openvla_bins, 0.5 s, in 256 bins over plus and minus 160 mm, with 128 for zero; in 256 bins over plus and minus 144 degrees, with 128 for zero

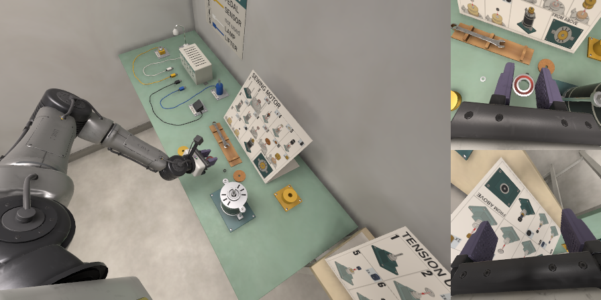R 479 573 395, 12 36 93, -99 8 10, 94. L -61 30 829, 66 -18 73, 61 70 -38, 34. Base. Head 45 61. Camera 1732, 0 -48 -88

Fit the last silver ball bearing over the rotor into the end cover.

128 128 128 128 128 128 255 155 167 51 128 130 131 0 128 128 128 128 128
